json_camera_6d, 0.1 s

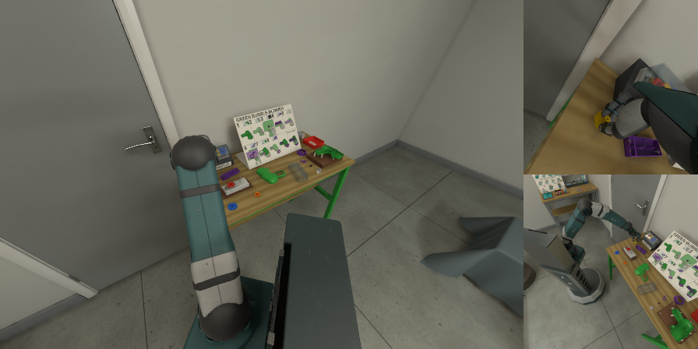R -286 21 949, 0 77 64, -30 -61 73, 10, tips 15 33 125, 24 58 126, 7 58 126. Base. Head -78 40. Camera 647, 0 -76 -64
{"arm": {"position": [-0.286, 0.021, 0.949], "rotation": [-0.954, 0.194, -0.228, -0.299, -0.611, 0.733], "gripper": 0.010, "thumb": [0.015, 0.033, 0.125], "index": [0.024, 0.058, 0.126], "middle": [0.007, 0.058, 0.126]}, "base": [0.000, 0.000, 0.000], "head": [-1.364, 0.700]}

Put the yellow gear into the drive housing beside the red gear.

{"arm": {"position": [-0.286, 0.022, 0.950], "rotation": [-0.954, 0.195, -0.227, -0.299, -0.611, 0.733], "gripper": 0.006, "thumb": [0.015, 0.031, 0.125], "index": [0.024, 0.052, 0.126], "middle": [0.007, 0.052, 0.126]}, "base": [0.000, 0.000, 0.000], "head": [-1.363, 0.700]}
